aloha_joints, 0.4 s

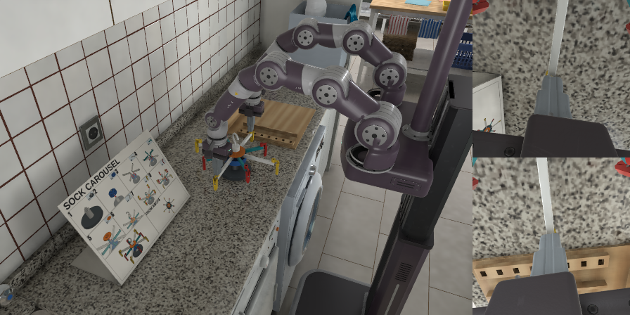R joints -3 52 27 64 1 37 -91, 537 -163 117, 1 1 -100, 100 5 1, 0. L joints -4 60 13 71 0 36 -90, 547 152 118, 2 0 -100, -100 8 -2, 0. Torso joints 920. Base. Camera 82 1124 971, 30 -75 -59, -93 -38 0
[-0.077, 1.042, 0.229, 1.236, -0.008, 0.622, -1.571, 0.00, -0.049, 0.914, 0.472, 1.111, 0.016, 0.638, -1.588, 0.00, 0.920, 0.000, 0.000, 0.000]

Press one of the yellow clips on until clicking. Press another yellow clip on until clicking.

[-0.078, 1.034, 0.236, 1.249, -0.011, 0.619, -1.568, 0.00, -0.050, 0.927, 0.465, 1.100, 0.012, 0.653, -1.581, 0.00, 0.918, 0.000, 0.000, -0.001]
